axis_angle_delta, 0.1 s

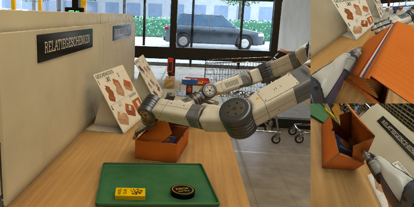R 658 -192 69, 45 18 -88, 53 74 42, 29, tips 57 103 75, 28 141 100, 4 154 102, -17 142 101, -40 123 85. L 653 67 67, -33 -38 -86, -78 63 2, 28, tips 54 -105 74, 27 -143 97, 4 -153 102, -18 -145 97, -39 -120 88. Base. Camera 281 1493 538, 26 -94 -22, -96 -27 3

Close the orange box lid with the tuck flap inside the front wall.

right position: -2.0 -0.7 3.0; rotation: 0.68 0.55 -0.48 6.3; gripper: 2.8; thumb: 0.1 0.0 0.0; index: 0.0 -0.1 0.1; middle: 0.0 -0.1 0.0; ring: 0.0 0.3 -0.4; little: -0.1 0.0 0.0
left position: -0.3 0.0 -0.7; rotation: -0.59 -0.78 -0.18 0.1; gripper: 2.9; thumb: 0.2 0.1 0.0; index: 0.0 0.0 0.0; middle: 0.0 0.0 0.0; little: 0.0 -0.2 -0.3
base: 0.0 0.0 0.0
